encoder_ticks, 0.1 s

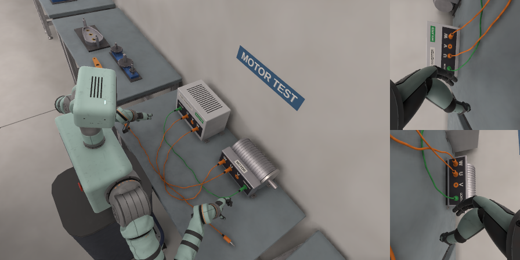R joints -7 53 -15 125 23 -58 20, 405 -352 100, 41 -44 -80, 83 53 13, 54, tips 12 6 104, 18 73 105, 3 73 105. L joints -14 53 -23 139 13 -82 45, 320 327 99, 27 52 -81, -93 35 -9, 55, tips 13 -6 105, 18 -73 105, 3 -73 105. Torso joints 369. Base. Camera -57 -539 1208, 42 46 -78, 83 -55 12
1965,2646,1878,3465,2310,1384,2273,54,12,6,104,18,73,105,3,73,105,1887,2652,1782,3634,2201,1111,2564,55,13,-6,105,18,-73,105,3,-73,105,369,0,0,2048

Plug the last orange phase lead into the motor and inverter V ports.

1928,2594,1909,3468,2265,1316,2327,55,12,5,105,17,73,105,3,73,105,1832,2579,1790,3639,2140,1037,2620,55,13,-5,104,18,-73,105,3,-73,105,369,0,0,2048
